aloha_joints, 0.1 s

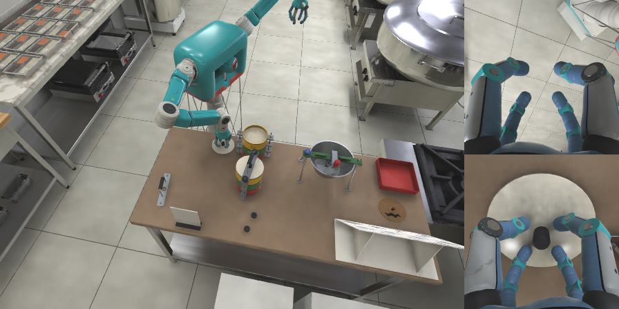R joints 70 81 -91 132 77 -66 87, 323 -320 25, 0 0 -100, 94 -34 0, 40, tips 0 -27 123, 26 0 123, 0 27 123, -26 0 123. L joints 134 90 -92 100 -51 115 -47, 327 367 448, 0 0 -100, 1 -100 0, 42, tips 0 28 123, 28 0 123, 0 -28 123, -28 0 123. Torso joints 506. Base. Camera 916 -1037 1201, -35 47 -81, 80 60 0
[2.346, 1.565, -1.603, 1.744, -0.897, 2.014, -0.812, 0.33, 0.000, 0.028, 0.123, 0.028, 0.000, 0.123, 0.000, -0.028, 0.123, -0.028, 0.000, 0.123, 1.229, 1.414, -1.580, 2.300, 1.344, -1.156, 1.526, 0.32, 0.000, -0.027, 0.123, 0.026, 0.000, 0.123, 0.000, 0.027, 0.123, -0.026, 0.000, 0.123, 0.506, 0.000, 0.000, 0.000]

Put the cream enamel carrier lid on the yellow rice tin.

[2.346, 1.564, -1.603, 1.744, -0.897, 2.013, -0.812, 0.33, 0.000, 0.027, 0.123, 0.027, 0.000, 0.123, 0.000, -0.027, 0.123, -0.027, 0.000, 0.123, 1.229, 1.414, -1.580, 2.300, 1.345, -1.155, 1.525, 0.30, 0.000, -0.024, 0.123, 0.025, 0.000, 0.123, 0.000, 0.024, 0.123, -0.023, 0.000, 0.123, 0.506, 0.000, 0.000, 0.000]
